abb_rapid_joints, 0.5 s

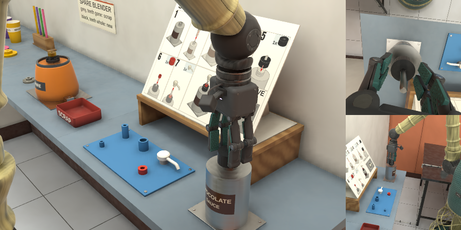R joints 170 5 -39 123 3 -45 -169, 464 -538 173, 1 0 -100, 80 60 1, 58. Torso joints 464. Camera -241 -538 599, 88 14 -45, 15 -99 -2
MoveAbsJ [170.2,5.5,-39.4,123.4,3.4,-45.3,-169.0], vmax, fine, tool0;
g_MoveTo 57.5;
Set_torso [463.5];

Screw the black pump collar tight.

MoveAbsJ [170.2,5.5,-39.4,123.4,3.3,-45.4,-169.8], vmax, fine, tool0;
g_MoveTo 41.6;
